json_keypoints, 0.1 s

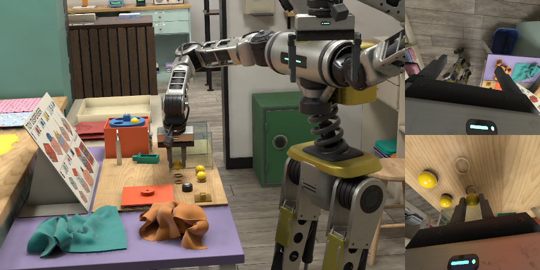R 324 -320 53, -11 -23 -97, 89 -46 0, 30. L 340 420 444, 0 0 -100, 84 -54 0, 110. Base. Camera 1163 1461 697, -45 -85 -27, -88 47 -4
{"right": {"points": [337.9, -293.0, 168.7, 302.0, -308.8, 52.6, 346.2, -331.5, 52.6]}, "left": {"points": [339.7, 420.5, 564.0, 394.6, 385.4, 444.1, 284.8, 455.0, 444.0]}, "base": [0.0, 0.0, 0.000]}

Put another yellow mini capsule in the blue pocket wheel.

{"right": {"points": [338.5, -294.5, 214.7, 304.2, -310.9, 98.6, 344.8, -332.2, 98.6]}, "left": {"points": [339.5, 420.5, 564.0, 394.4, 385.5, 444.1, 284.6, 455.1, 443.9]}, "base": [-0.2, 0.0, 0.000]}
